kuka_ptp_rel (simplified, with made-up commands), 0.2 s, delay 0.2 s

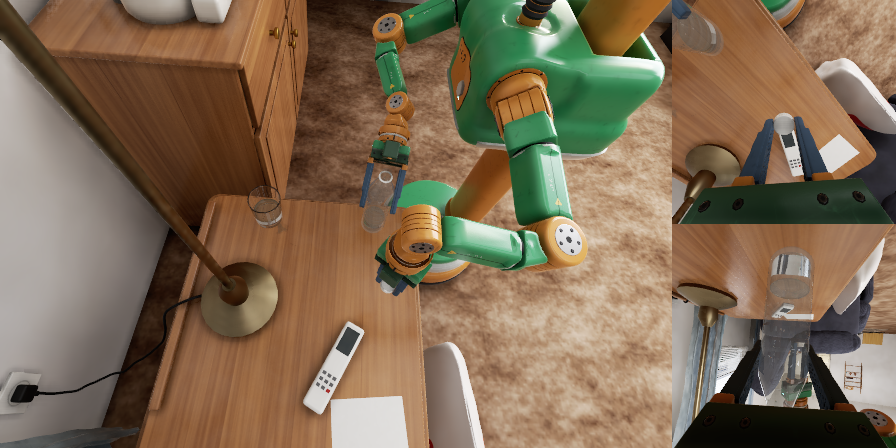R joints 67 2 -104 101 11 -27 60, 280 237 637, 16 90 -40, -98 18 0, 57. L joints -37 75 48 104 80 -103 56, 258 414 634, 0 1 -100, -80 60 0, 29. Torso joints 504. Camera 375 610 1235, -1 -47 -88, -100 -6 4

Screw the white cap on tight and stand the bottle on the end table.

R: GRIP(53.8)
L: PTP_REL {A1 3.26, A2 6.80, A3 1.16, A4 3.12, A5 8.81, A6 -2.37, A7 13.65}
L: GRIP(19.9)
